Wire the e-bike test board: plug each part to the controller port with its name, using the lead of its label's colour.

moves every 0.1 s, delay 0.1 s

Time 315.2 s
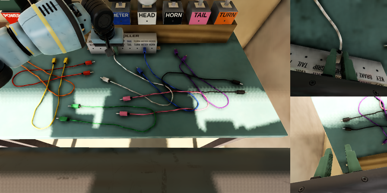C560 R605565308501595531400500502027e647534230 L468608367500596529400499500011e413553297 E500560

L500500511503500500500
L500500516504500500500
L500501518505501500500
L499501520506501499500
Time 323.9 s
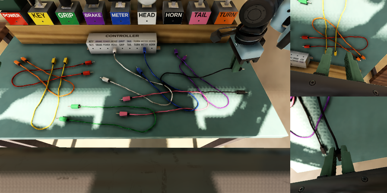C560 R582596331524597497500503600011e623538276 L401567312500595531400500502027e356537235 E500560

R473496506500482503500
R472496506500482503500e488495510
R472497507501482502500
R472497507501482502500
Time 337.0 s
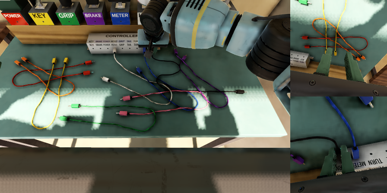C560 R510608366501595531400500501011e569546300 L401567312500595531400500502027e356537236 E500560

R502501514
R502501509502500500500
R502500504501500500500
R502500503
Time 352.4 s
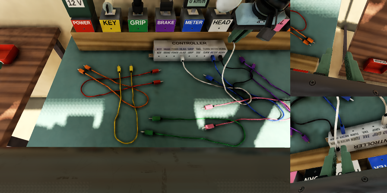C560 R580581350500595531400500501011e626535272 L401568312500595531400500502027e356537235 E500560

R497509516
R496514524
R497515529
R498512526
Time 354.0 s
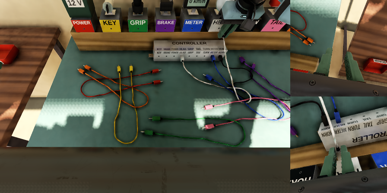C560 R579587365500597525400500501011e614538283 L401568312500595531400500502027e356537235 E500560

R500500502
R500501505
R499501506
R500500507
R500500509
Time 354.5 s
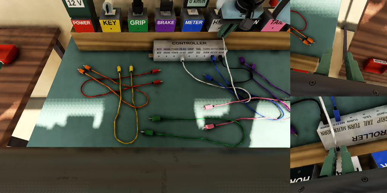C560 R579588367500597525400500501011e612538285 L401568312500595531400500502027e356537235 E500560

R500500509
R500501509
R500501506
hold
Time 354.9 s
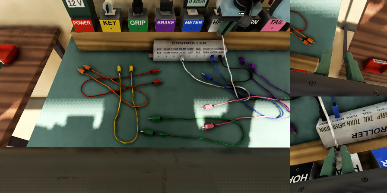C560 R579587370500597524400500501011e610538287 L401568312500595531400500502027e356537235 E500560

hold
R500501511503500500500
R500501517504500500500e492498505
R500501519505500500500
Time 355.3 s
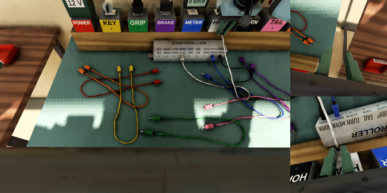C560 R579588371500597524400500501011e609538288 L401568312500595531400500502027e356537236 E500560

R501502521506500500500
hold
R501501516
R501501509503500500500
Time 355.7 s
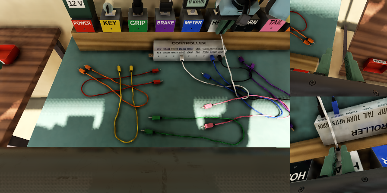C560 R579588373500597525400500501011e608538289 L401568312501595532400500502027e356537236 E500560

R500501503502500500500
R500500502
hold
hold
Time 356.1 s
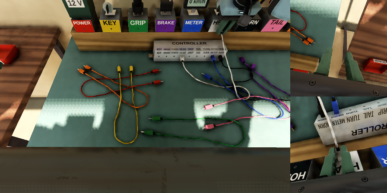C560 R579588371500597525400500501011e609537287 L401568312500595531400500502027e356537235 E500560

R499500501
R500500500501500500510
R500500499500500500509
hold
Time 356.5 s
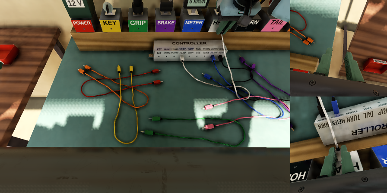C560 R579588371500597526400500501021e610537286 L401568312500595531400500502027e356537235 E500560

hold
hold
hold
R500491496 L508503504
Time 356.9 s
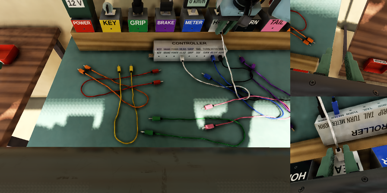C560 R579588371500597526400500501020e610537286 L401568312500595531400500502027e356537235 E500560

R500482490 L518507508500499500500
R500479478 L528511512500498500500
R501483465501500501500e528492479 L534513516500498500500
R505486456e535492470 L539515518500498500500
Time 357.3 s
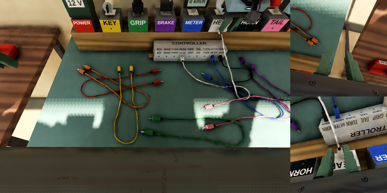C560 R579580362500596527400500501020e617534281 L412572317500595531400500500027e360538246 E500560

R511489451501500500507 L542516519500497500500
R517491450 L544517520500497500500
R522492452 L544517521500497500500
R525491453500501501500 L544517521500497500500
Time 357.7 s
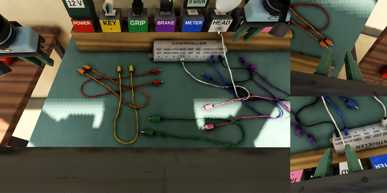C560 R585576341501596528400500501027e632533265 L430580326498595531400499495027e369542265 E500560

R527490453 L544517520500497500500e531506540
R528490454501500500500 L543517520e532505536
R528491455 L543516521501498500500
R526491458 L544517521501497499500
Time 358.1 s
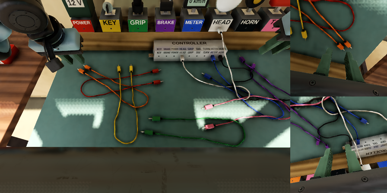C560 R595571324501595530400500501027e640534250 L447586333497595531400499492027e380544278 E500560

R523493464500500500500 L543518520500497499500
R518494472 L543519521500498500500
R513496480 L541521520500498500500e539508522
R507498489500500500500 L534525517500497500500
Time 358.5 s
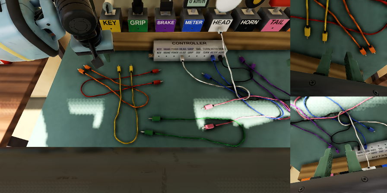C560 R604568309501595531400500501027e646535230 L468596343496595530401499488027e401549293 E500560

L523527514
L511527508501499500500
L502521504501499499500
L499512501
